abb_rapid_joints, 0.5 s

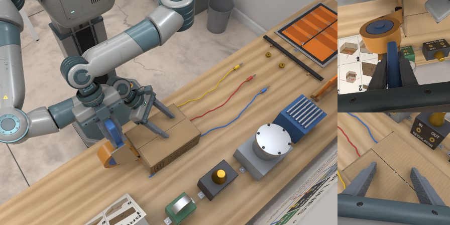R joints 65 30 -93 116 -154 61 62, 609 11 121, 55 41 -72, 60 -80 0, 79. L joints 93 -10 -92 81 -111 91 -90, 621 -199 287, 42 4 -91, 2 100 5, 22. Torso joints 795. Base. Camera 981 -294 1053, -39 32 -87, 61 79 2
T_ROB_R: MoveAbsJ [65.0,30.3,-92.6,116.4,-153.7,61.1,61.8], vmax, fine, tool0;
T_ROB_R: g_MoveTo 78.8;
T_ROB_L: MoveAbsJ [93.3,-10.3,-92.0,81.4,-111.4,90.8,-90.0], vmax, fine, tool0;
T_ROB_L: g_MoveTo 21.8;
Set_torso [795.2];
Set_base [0.0,0.0,0.0];

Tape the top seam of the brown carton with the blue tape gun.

T_ROB_R: MoveAbsJ [64.9,30.1,-92.8,115.6,-153.4,61.1,61.7], vmax, fine, tool0;
T_ROB_L: MoveAbsJ [96.2,-11.4,-91.4,79.4,-108.6,94.3,-92.7], vmax, fine, tool0;
T_ROB_L: g_MoveTo 0.0;
